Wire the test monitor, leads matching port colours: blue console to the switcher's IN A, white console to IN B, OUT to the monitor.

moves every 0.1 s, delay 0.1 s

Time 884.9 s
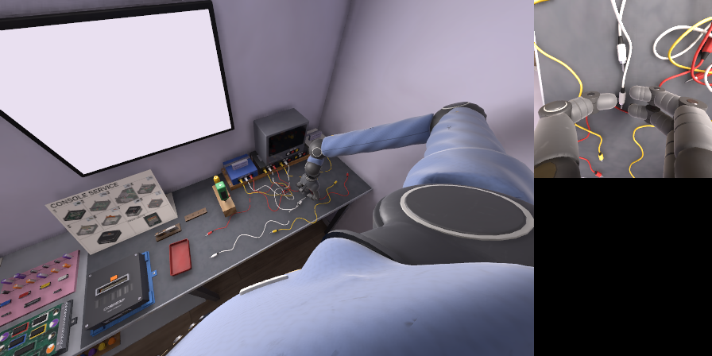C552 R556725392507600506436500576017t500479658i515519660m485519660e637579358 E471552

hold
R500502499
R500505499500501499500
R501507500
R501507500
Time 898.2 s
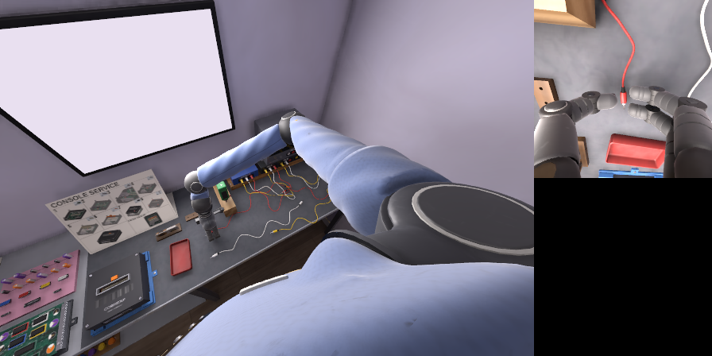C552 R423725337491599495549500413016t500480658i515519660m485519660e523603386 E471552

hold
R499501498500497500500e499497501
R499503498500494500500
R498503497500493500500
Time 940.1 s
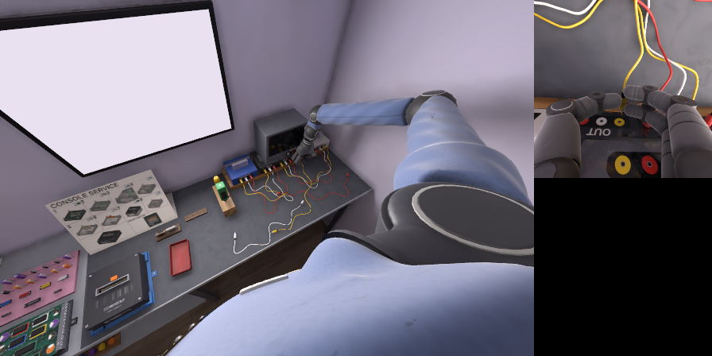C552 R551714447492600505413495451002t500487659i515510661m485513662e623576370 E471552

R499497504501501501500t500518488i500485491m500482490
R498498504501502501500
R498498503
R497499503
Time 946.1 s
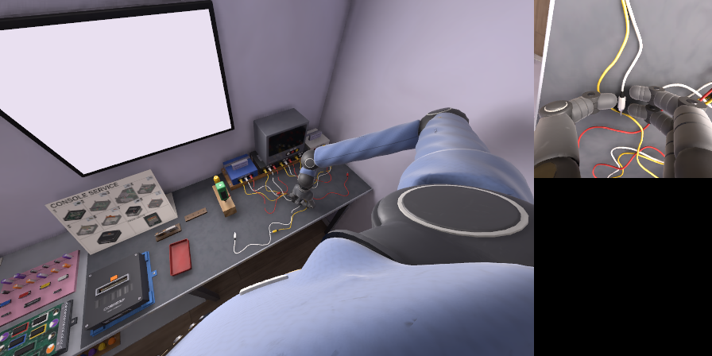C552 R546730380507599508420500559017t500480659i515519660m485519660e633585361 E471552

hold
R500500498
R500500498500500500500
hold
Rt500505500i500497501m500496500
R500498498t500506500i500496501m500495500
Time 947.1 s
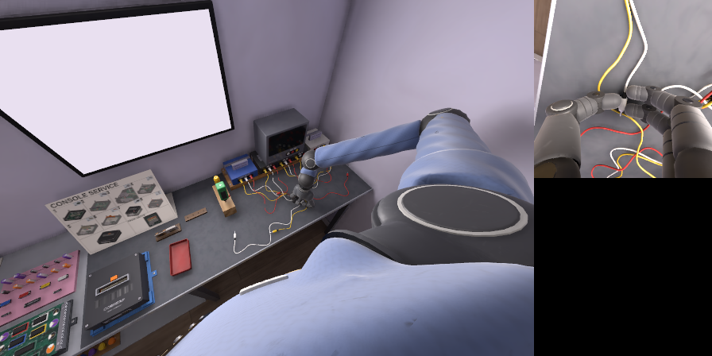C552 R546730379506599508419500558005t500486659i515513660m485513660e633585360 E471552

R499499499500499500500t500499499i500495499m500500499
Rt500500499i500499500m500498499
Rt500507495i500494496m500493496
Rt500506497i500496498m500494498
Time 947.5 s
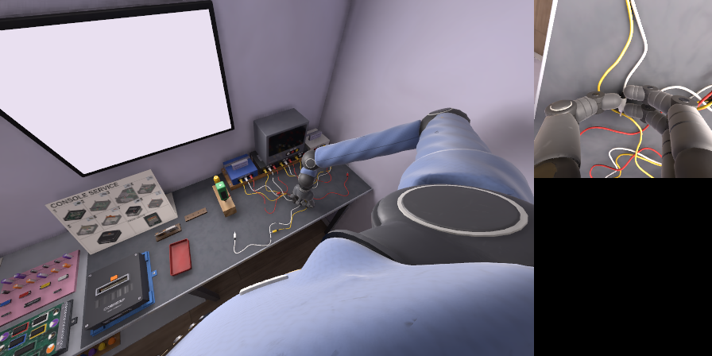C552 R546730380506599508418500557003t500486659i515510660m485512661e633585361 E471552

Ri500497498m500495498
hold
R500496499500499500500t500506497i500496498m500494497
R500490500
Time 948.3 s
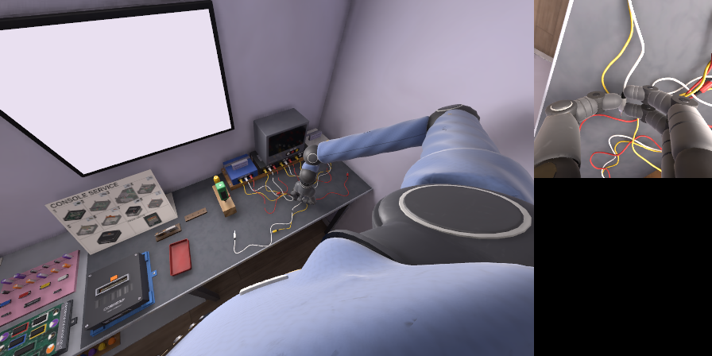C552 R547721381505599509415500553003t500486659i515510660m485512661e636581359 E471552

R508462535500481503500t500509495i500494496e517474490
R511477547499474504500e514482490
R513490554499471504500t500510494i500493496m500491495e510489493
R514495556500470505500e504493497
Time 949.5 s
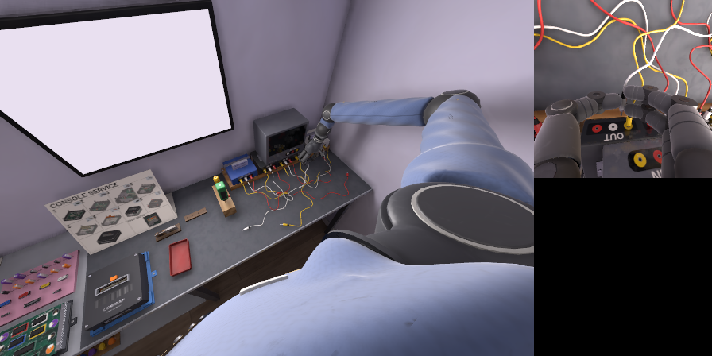C552 R559711445480598499415482451002t500487659i515510661m485513661e632573364 E471552

R498505513t500514491i500489493
R500502503
Rt500515490i500488493m500486492
R499498498501500499500
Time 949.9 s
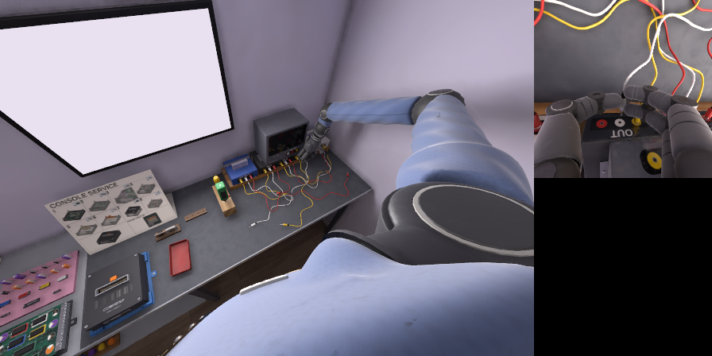C552 R559714451480598499416482449002t500487659i515510661m485513661e626575368 E471552

hold
Rt500516489i500487492m500484491
hold
Rt500517489
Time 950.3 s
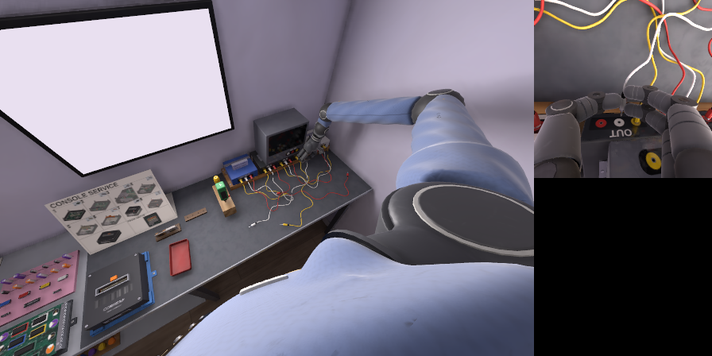C552 R559714451480598499416483449002t500487659i515510661m485513661e626575368 E471552

R499498500t500518488i500486491m500483490
R498498502500501500500
R498498503
R498497503499501500500
R497497503
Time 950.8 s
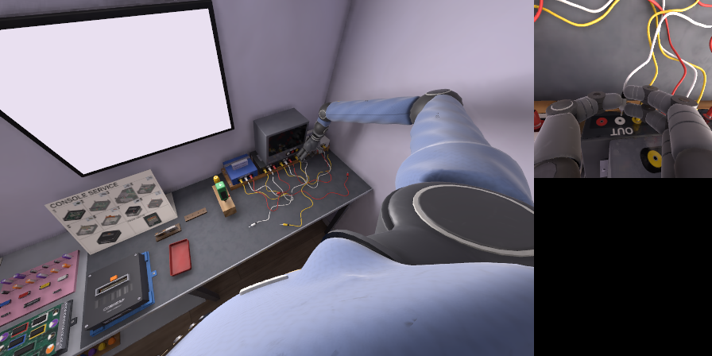C552 R558714452480598499415483450002t500487659i515510661m485513661e625575369 E471552

R497498503500501499500
R498499503500501499500
R497499503
R497499503
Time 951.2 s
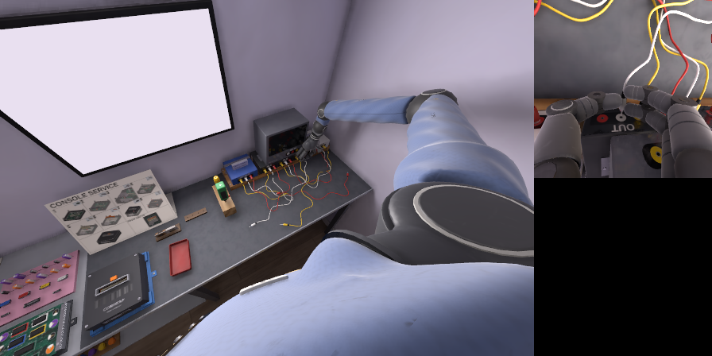C552 R557714454481598499414483451002t500487659i515510661m485513661e623576371 E471552

R497499503
R498498502501500500500
R498498502
R499498500501500501500
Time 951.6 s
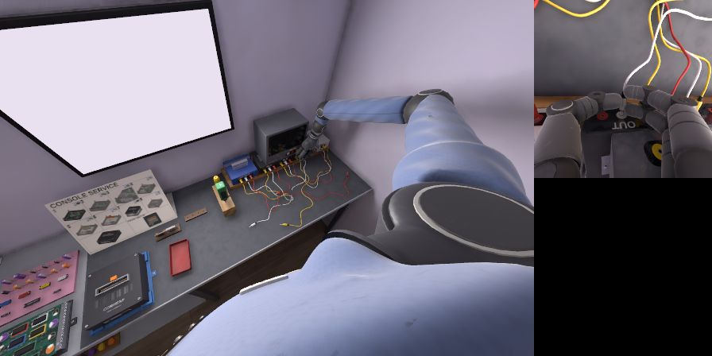C552 R557714456481598499414483451002t500487659i515510661m485513661e621576372 E471552

R499498500
R497498502
R495497506501500500500
R494497508
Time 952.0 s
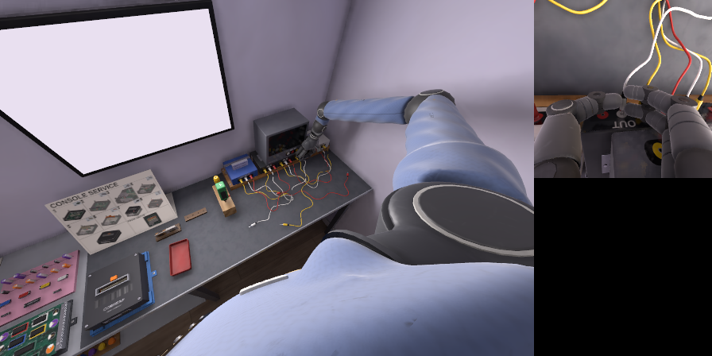C552 R556714456480598500415482451002t500487659i515510661m485513662e622576371 E471552

R494496509
hold
R496497504
hold
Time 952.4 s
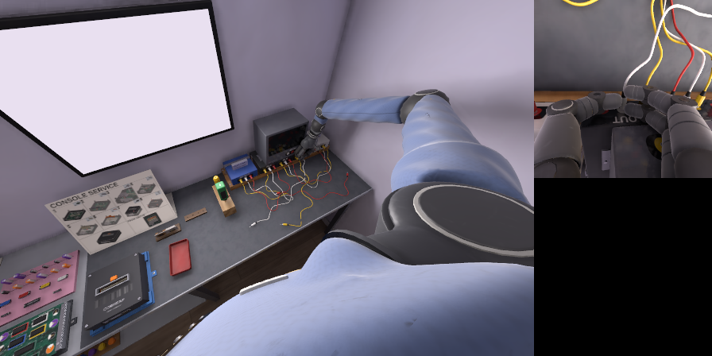C552 R555714458480598500415483451002t500487659i515510661m485513662e620577373 E471552

hold
R499497499
R501497495
R501497495
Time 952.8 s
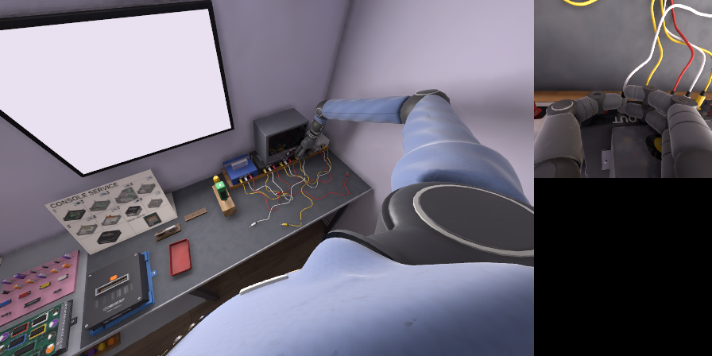C552 R555714458480598500415483451002t500487659i515510661m485513662e620577373 E471552

hold
hold
Rt500517488m500483490
R500497496501500500500t500510493i500493494m500491493
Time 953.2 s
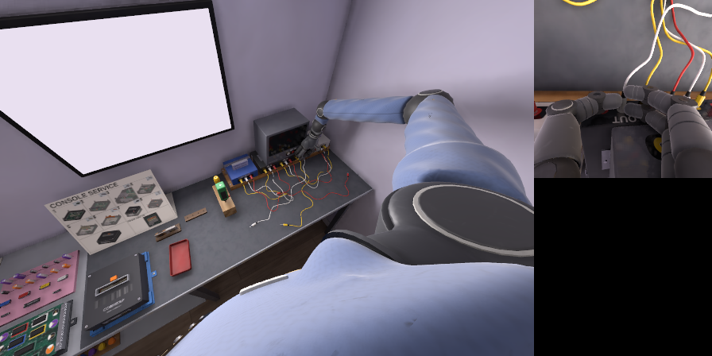C552 R556714457480598501414483451002t500487659i515510661m485513662e621576371 E471552

R500497497500500500500t500498498i500503498m500501497
Rt500493499i500508499m500506498
R500497497t500492501i500509500m500506499
Rt500494501
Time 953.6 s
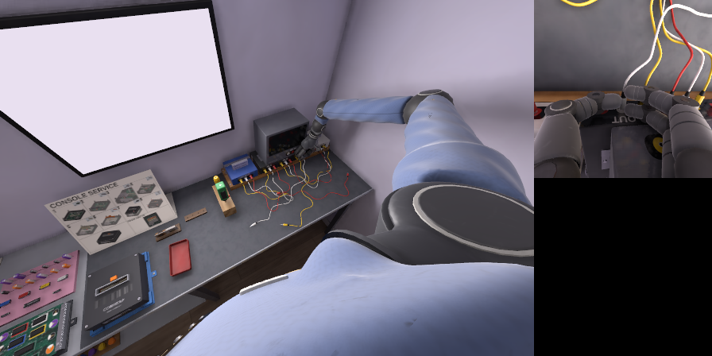C552 R555713457480598501414483451005t500485658i515512659m485514659e621576371 E471552

Rt500498500i500503500
hold
R500498498
R502492497
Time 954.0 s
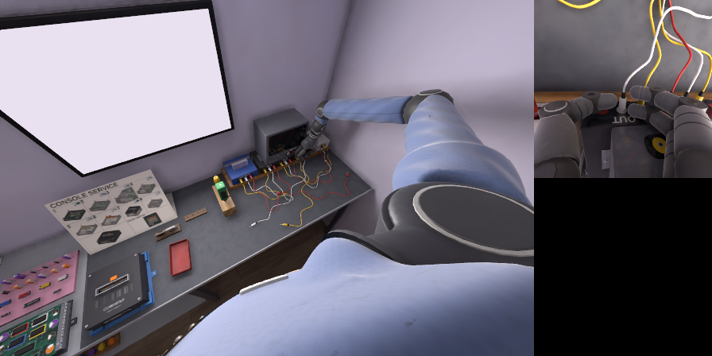C552 R556713457480598500414483451017t500480658i515519660m485519660e621576371 E471552

R504485495
R511478488500502500500
R519476479500504499500
R530481469500507498500
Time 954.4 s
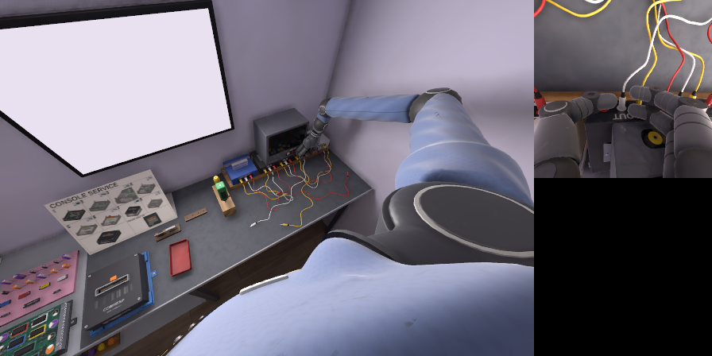C552 R558708455480598501414483452017t500480658i515519660m485519660e626574368 E471552

R539488462500511498500e537486471
R551495465500515497500e537486468
R558500473500517496500e531489471
R562505481500518496500
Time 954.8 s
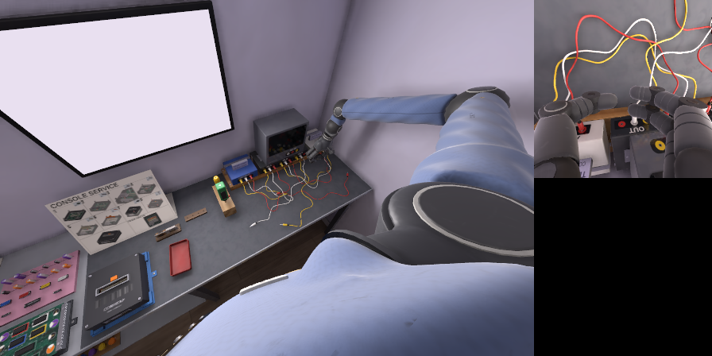C552 R575704441484599505407487467017t500480658i515519660m485519660e642567356 E471552

R562506486500519496500
R561507487500519496500
R560507487501519495500
R559510487501519495500
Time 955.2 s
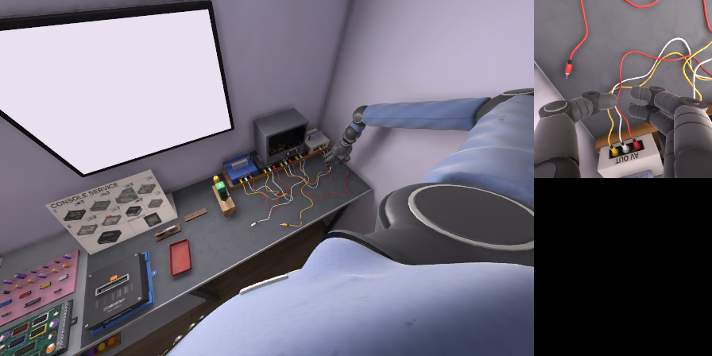C552 R602707435492599508400492494017t500480658i515519660m485519660e653563344 E471552

R554516488501519496500
R540526491501515496500
R524532495501510497500
R511528499500506498500
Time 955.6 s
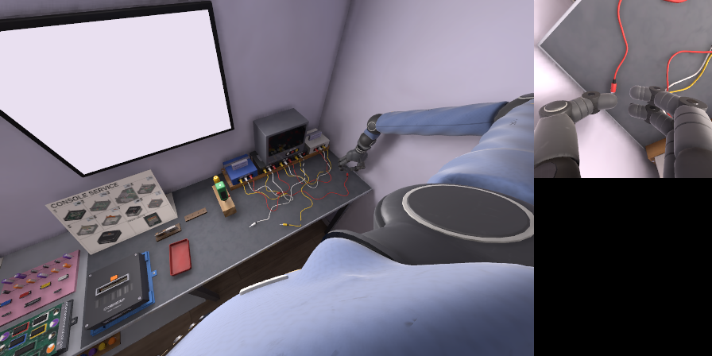C552 R625715430500600509402498521017t500480658i515519660m485519660e656562340 E471552

R505521500
R502510499501501499500
hold
hold
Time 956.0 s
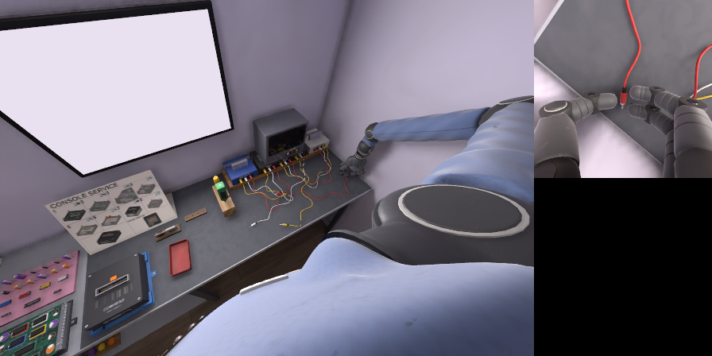C552 R629725430502600509404500527017t500480658i515519660m485519660e654567342 E471552

hold
hold
hold
R499499500
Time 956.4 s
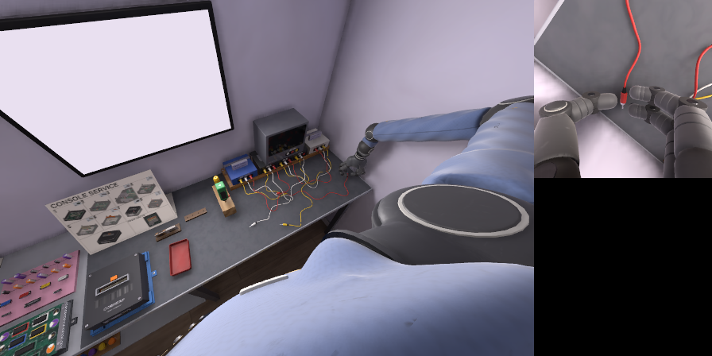C552 R629725430503599510404500527017t500480658i515519660m485519660e654567342 E471552

hold
R499498499
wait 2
R499501499500501500500
R499504499
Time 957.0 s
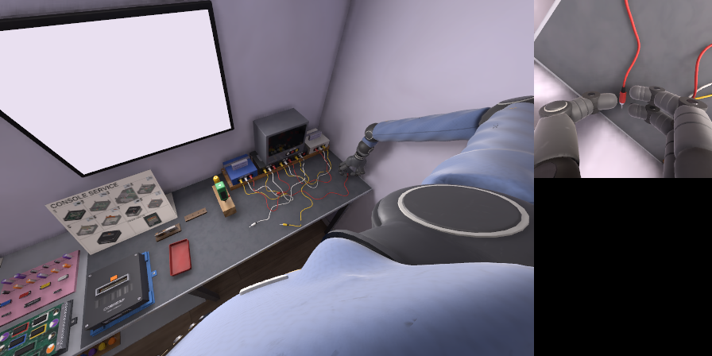C552 R628725430503599510404500527017t500480658i515519660m485519660e654567342 E471552

R499506499500502500500
R500506499
R500506499
R499504499e493504508
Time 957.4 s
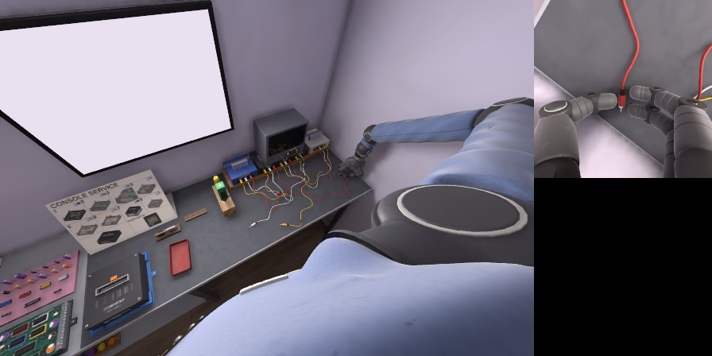C552 R628728431503600509404500529017t500480658i515519660m485519660e653568343 E471552

R499503499
R499502499
hold
hold
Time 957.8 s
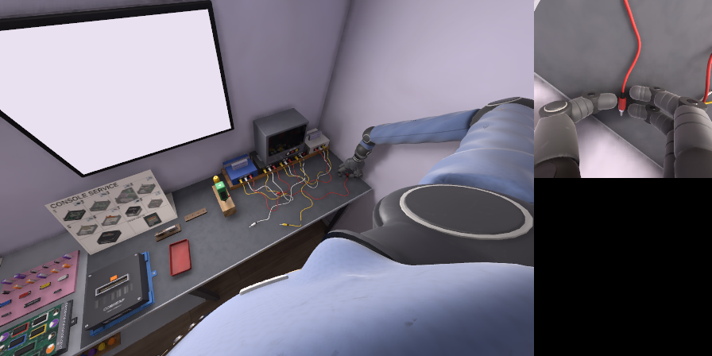C552 R628731431503600510404500529017t500480658i515519660m485519660e652569345 E471552

Ri500500501
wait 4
R500499498
hold
hold
hold
R500497499t500505500i500495500m500495500
R500496499500499499500
Ri500495500m500495500
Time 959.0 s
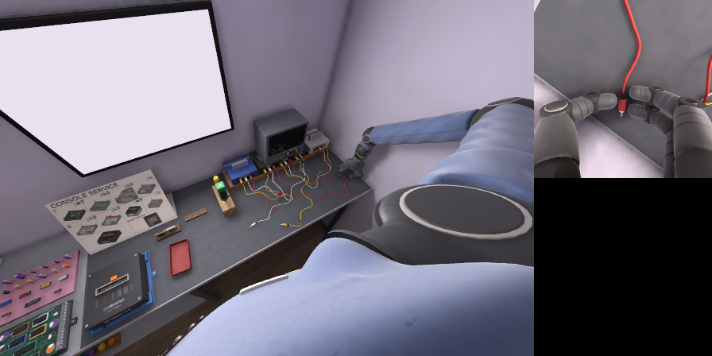C552 R628731431503600509404500529015t500481658i515518660m485518660e652569345 E471552

R499497499501498500500t500503500i500495500m500495500
Rt500503500i500495500m500495500
R500498499500498500500t500503500i500495500m500495500
Rt500499500i500498500m500499500
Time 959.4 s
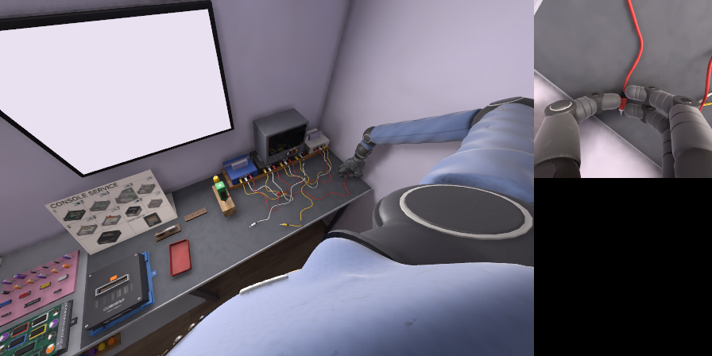C552 R629730431503599510404500527004t500485659i515511660m485512661e652568344 E471552

Rt500505496i500496497m500494496
Rt500512492i500491494m500490493
Rt500517489i500488492m500486491
R499497498
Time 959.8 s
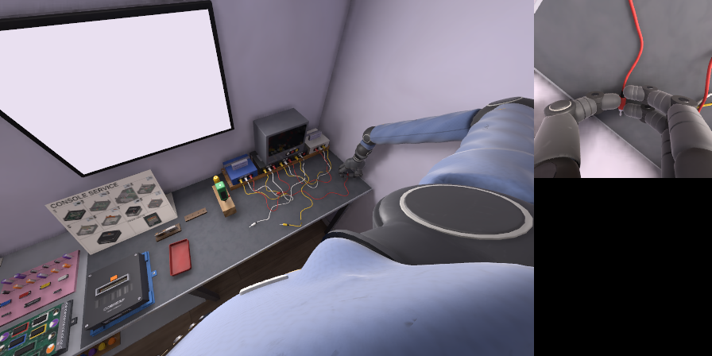C552 R629730431503599510403500526003t500485658i515510660m485512661e652569345 E471552

R499492496t500518489i500487492m500484491
R500485493501501501500
R501476489501502501500
R503467484502503501500
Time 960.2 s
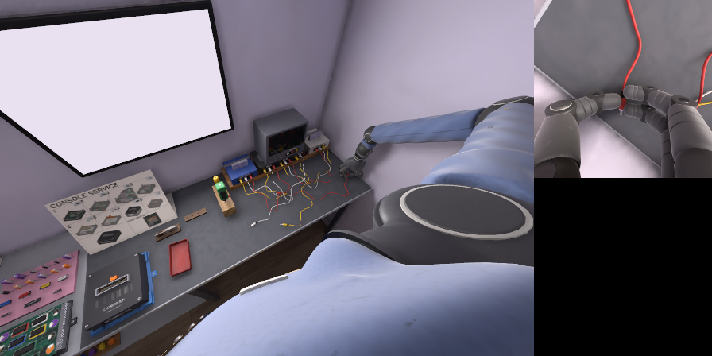C552 R628728429502599510403500526002t500486659i515510660m485512661e654567342 E471552

R504462480503505503500
R506459476503507504500
R509459474504508505500
R510460473505509506500
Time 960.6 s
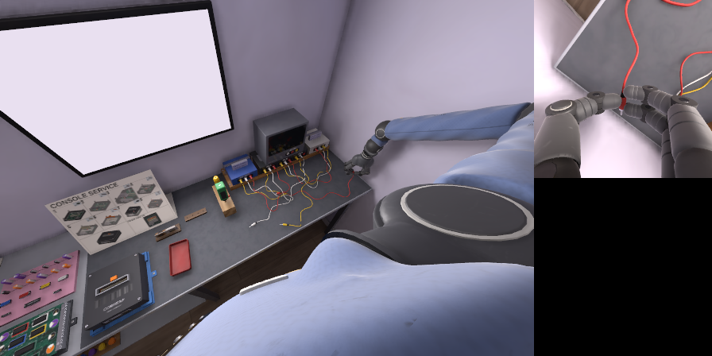C552 R630712422500599514406495533002t500486659i515510660m485512661e663556330 E471552

R512461471505511507500
R512462470506512508500e521473452
R512463471506512508500e519477450
R513461472506512508500
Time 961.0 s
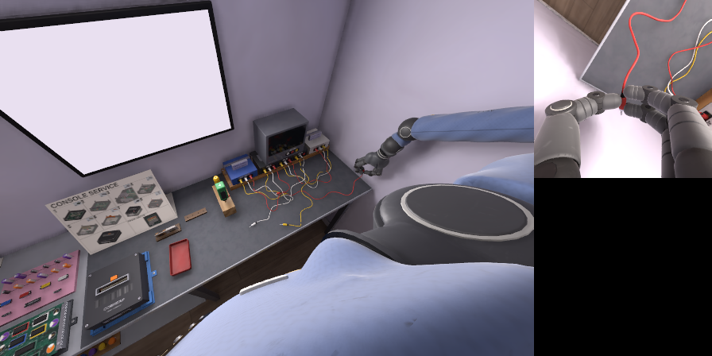C552 R635696410494597523413484547002t500486659i515510660m485512661e673543310 E471552

R511459474507512508500
R508457479507513509500
R506455484507513509500
R504454490507513508500
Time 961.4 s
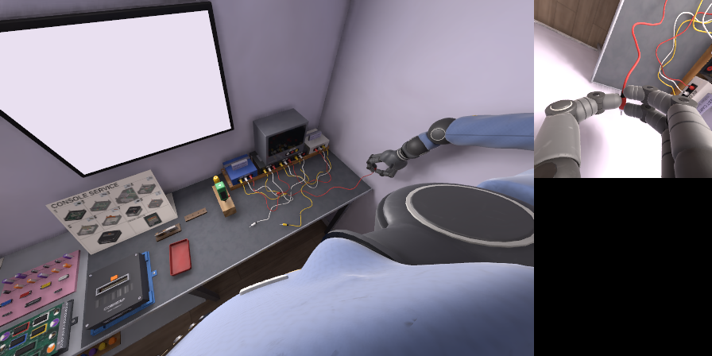C552 R639678400489593535426469560002t500486659i515510660m485512661e679532286 E471552

R502453495507513508500e505494455
R500453497507513508500e503496459
R498452500507512508500e501497466
R496452503506510506500e500495473
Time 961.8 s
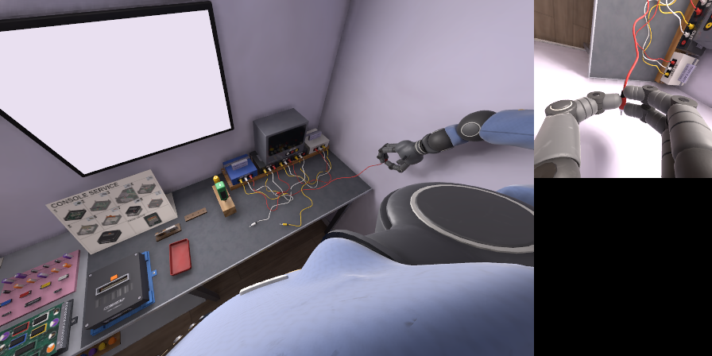C552 R641658398487587547444454569002t500486659i515510660m485512661e681527266 E471552

R495453507505508505500m500483489e500498480
R494454509504506504500e500500486
R493457511503505504500
R493461511502504503500
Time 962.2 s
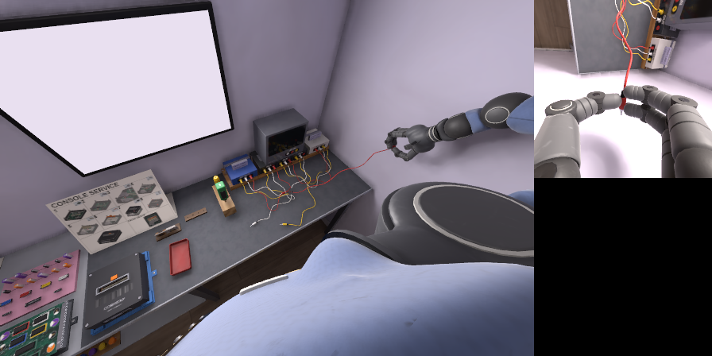C552 R639637401487582555457445572002t500486659i515510660m485512661e681525255 E471552

R494470509501503502500
R495478506501502501500
R497488503
R498495501
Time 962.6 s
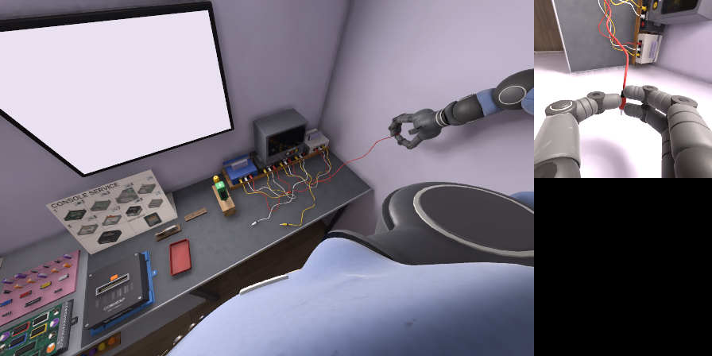C552 R637624405487581558463442573002t500486659i515510660m485512661e680523254 E471552

hold
hold
hold
hold
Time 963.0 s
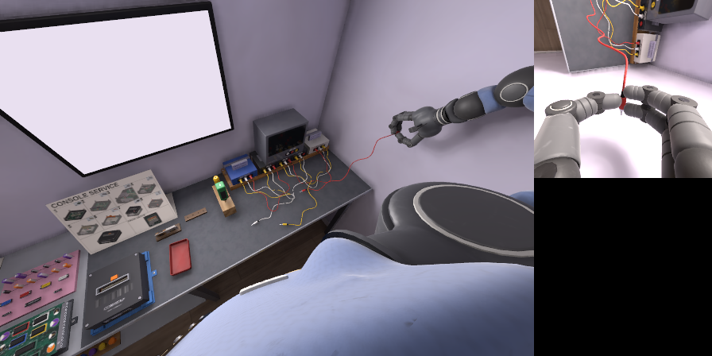C552 R637623405487581558463442572002t500486659i515510660m485512661e680523254 E471552

hold
R498499500
hold
hold
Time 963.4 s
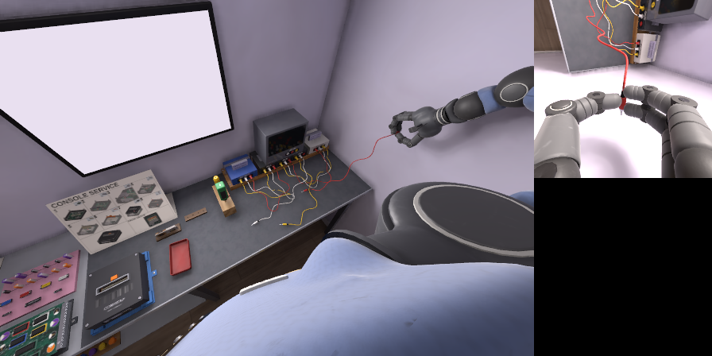C552 R637623406487581558463442572002t500486659i515510660m485512661e680523254 E471552

hold
hold
R498498499
hold
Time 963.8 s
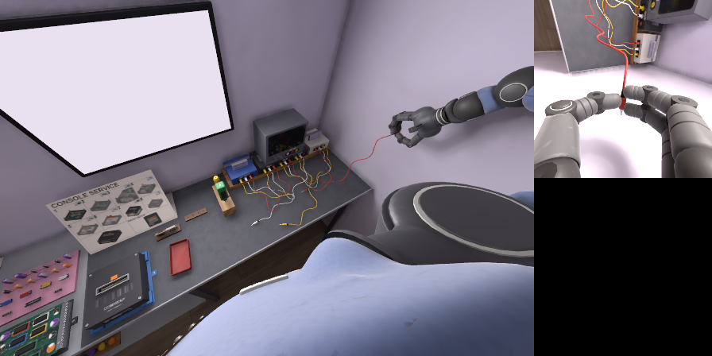C552 R637623406487581558463442572002t500486659i515510660m485512661e680523254 E471552

hold
hold
hold
hold
R496499502500498499500
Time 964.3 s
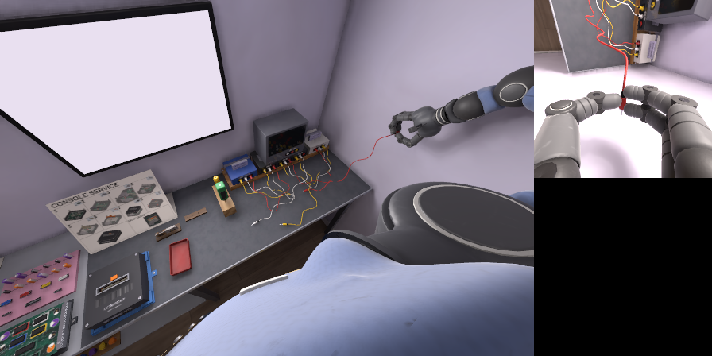C552 R637623406487581558463442572002t500486659i515510660m485512661e680523254 E471552

R492502505500495498500
R489512509499490497500
R487523513498487497500
R484535517498485496500e501513537
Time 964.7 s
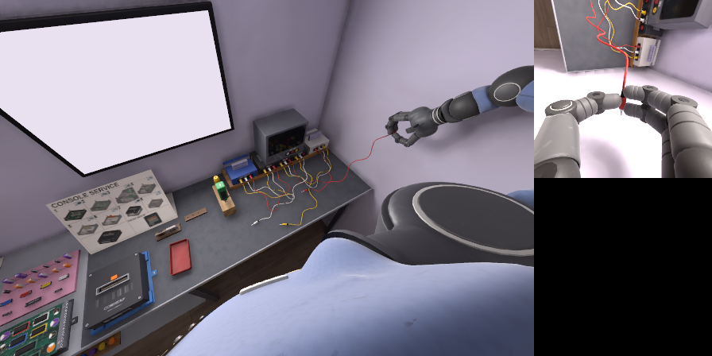C552 R634625408484581556455443569002t500486659i515510660m485512661e680524259 E471552

R483545518498483495500
R482551519498481494500
R482553520498481494500
R481554520498481494500
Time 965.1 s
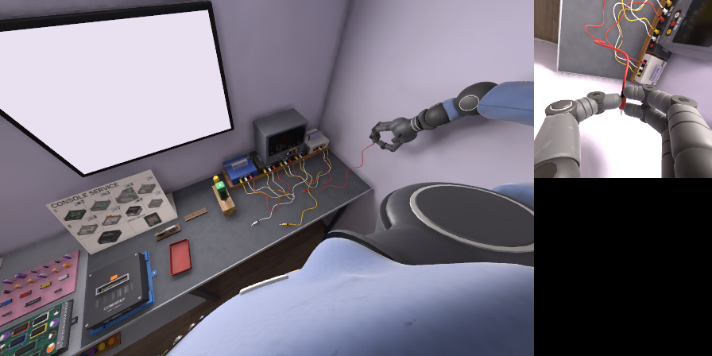C552 R627645415477584548435449557002t500486659i515510660m485512661e680529277 E471552

R480555520498480494500e489524558
R476553521498479494500e486529559
R472548522498478493500e481530561
R464543522497476492500
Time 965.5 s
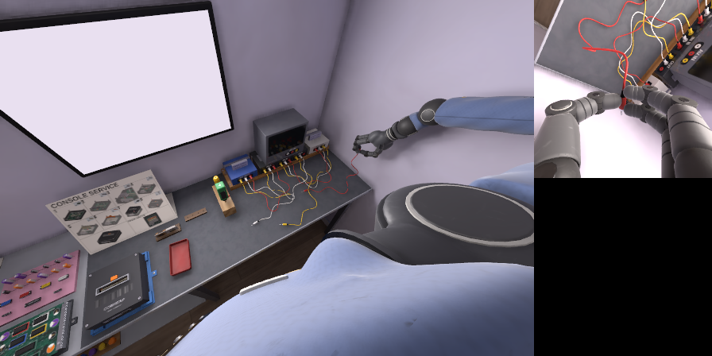C552 R619670424471588537417457536002t500486659i515510660m485512661e676538301 E471552

R457538522497476492500
R453533523498475492500
R452533522497474492500
R453531522497475492500
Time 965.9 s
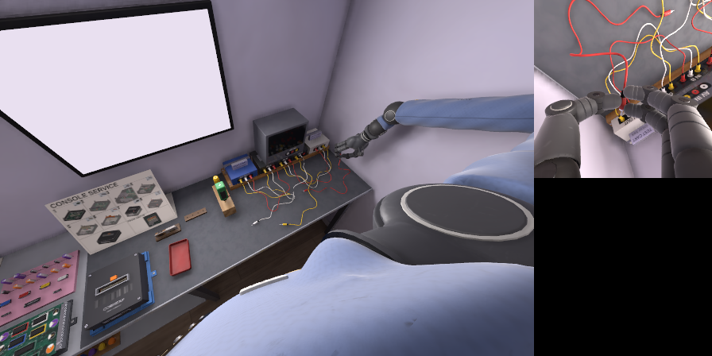C552 R601688434469593522405468503002t500486659i515510660m485512661e665552326 E471552

R453531521497476492500i500487493m500482488e454535558
R454529522498478492500
R454527525498480493500
R460526523498485494500
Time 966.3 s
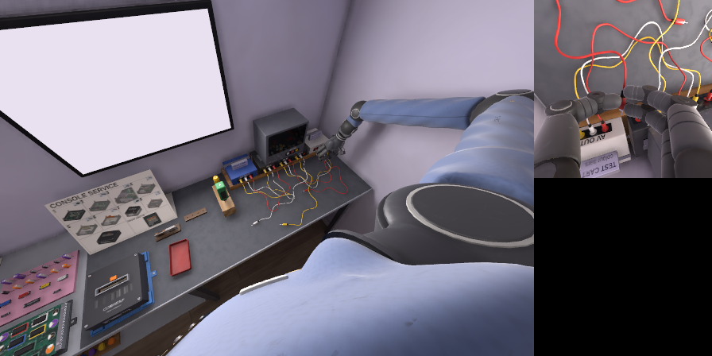C552 R581702444474596507408478469002t500486659i515510661m485512661e647567350 E471552

R469520521499491496500
R477514516500495498500
R485509511501497498500
R492504505501499499500
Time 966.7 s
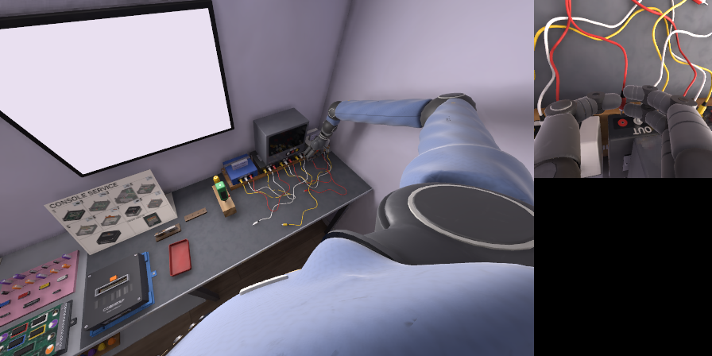C552 R567712453479598500413481454002t500486659i515510661m485512661e630576364 E471552

hold
hold
hold
hold
